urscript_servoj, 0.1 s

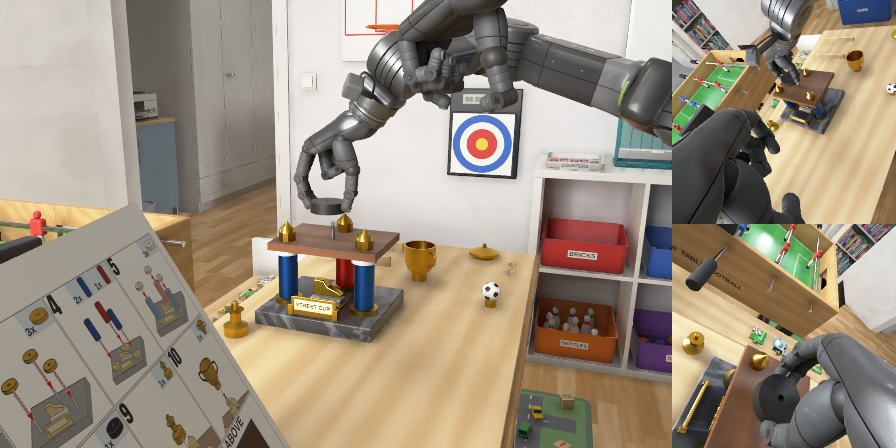R joints 125 50 -113 104 68 -80 88, 568 -285 930, 0 1 -100, 85 -53 0, 43, tips 16 17 124, 24 75 125, 6 75 125, -10 42 56, -22 42 51. L joints 115 34 -72 99 108 -76 14, 448 24 1080, -12 -6 -99, -50 87 0, 28, tips 16 -17 107, 16 -76 108, 6 -44 74, -10 -40 66, -21 -39 60. Torso joints 189. Base. Camera 596 604 1125, -4 -97 -25, -100 5 0
servoj([2.1821, 0.8664, -1.9724, 1.8142, 1.1927, -1.3965, 1.5328]) # right
rq_move(140) # right
set_thumb([0.016, 0.017, 0.124]) # right
set_index([0.024, 0.075, 0.125]) # right
set_middle([0.006, 0.075, 0.125]) # right
set_ring([-0.010, 0.042, 0.056]) # right
set_little([-0.022, 0.042, 0.051]) # right
servoj([2.0053, 0.5906, -1.2582, 1.7275, 1.8897, -1.3271, 0.2387]) # left
rq_move(182) # left
set_thumb([0.016, -0.017, 0.107]) # left
set_index([0.016, -0.076, 0.108]) # left
set_middle([0.006, -0.044, 0.074]) # left
set_ring([-0.010, -0.040, 0.066]) # left
set_little([-0.021, -0.039, 0.060]) # left
set_torso([0.189])
set_base([0.000, 0.000, 0.0000])

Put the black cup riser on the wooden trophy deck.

servoj([2.1790, 0.9133, -1.9760, 1.8393, 1.1843, -1.3782, 1.4886]) # right
rq_move(179) # right
set_thumb([0.017, 0.038, 0.120]) # right
set_index([0.023, 0.064, 0.123]) # right
set_middle([0.006, 0.063, 0.122]) # right
set_ring([-0.010, 0.041, 0.057]) # right
servoj([2.0049, 0.5897, -1.2587, 1.7249, 1.8894, -1.3278, 0.2366]) # left
set_base([0.000, 0.000, 0.0003])
